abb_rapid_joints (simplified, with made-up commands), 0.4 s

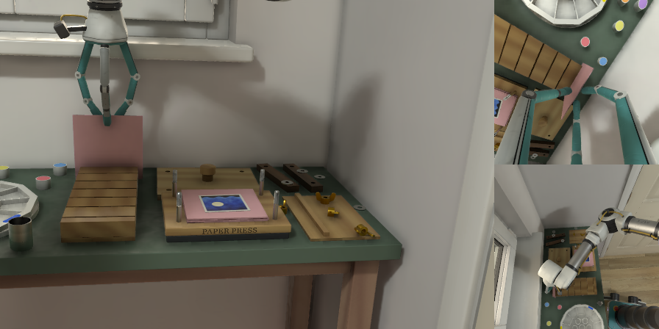R joints 56 33 -76 103 56 -87 55, 574 -90 135, 12 3 -99, 97 20 12, 23, tips 0 -18 199, 16 9 199, -16 9 200. Torso joints 483. Base. Camera -451 -381 380, 95 2 -30, 4 -100 5
MoveAbsJ [56.1,32.7,-75.8,102.9,55.7,-86.8,54.6], v10, fine, tool0;
g_MoveTo 23.3;
Set_thumb [0.0,-18.1,199.2];
Set_index [15.6,8.9,199.3];
Set_middle [-15.7,9.0,199.6];
Set_torso [483.1];
Set_base [0.0,0.0,0.0];

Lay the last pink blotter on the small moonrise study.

MoveAbsJ [56.1,32.7,-75.8,102.9,55.6,-86.8,54.6], v10, fine, tool0;
g_MoveTo 9.6;
Set_thumb [0.0,-11.0,199.2];
Set_index [8.9,5.5,199.3];
Set_middle [-7.2,3.9,199.6];
